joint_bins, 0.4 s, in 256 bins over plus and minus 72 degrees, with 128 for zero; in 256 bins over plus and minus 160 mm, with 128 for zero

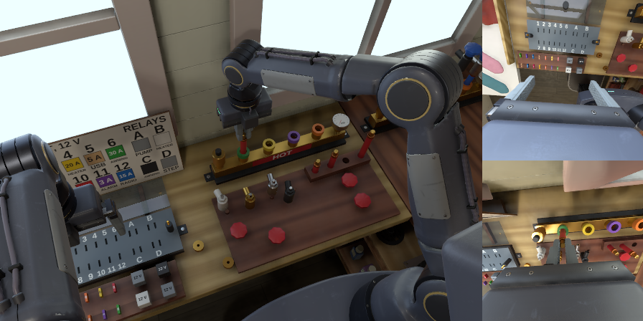R joints -25 50 1 71 -20 69 35, 535 -6 144, 0 0 -100, 0 -100 0, 10. L joints 1 -5 -8 102 -21 80 -6, 337 350 278, 0 0 -100, 0 -100 0, 110. Torso joints 496. Base. Camera 38 193 884, 49 -19 -85, -35 -94 1

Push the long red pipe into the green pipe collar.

129 131 127 128 128 126 128 0 128 128 128 128 128 128 128 255 128 128 128 128
